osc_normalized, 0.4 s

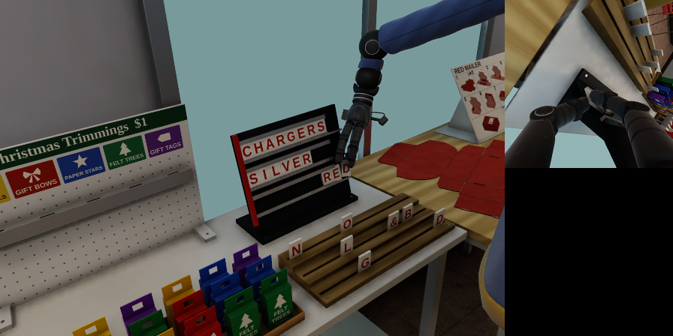R 726 -430 97, -11 53 -84, -39 76 53, 22, tips 0 -8 175, 15 10 176, -15 62 178. Camera 78 490 627, 69 -58 -43, -67 -74 -9

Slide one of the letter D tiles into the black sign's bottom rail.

[-0.001, -0.001, 0.000, 0.000, 0.000, 0.000, 0.59, 0.000, -0.074, 0.025, 0.000, 0.112, 0.020, 0.000, 0.000, 0.000]
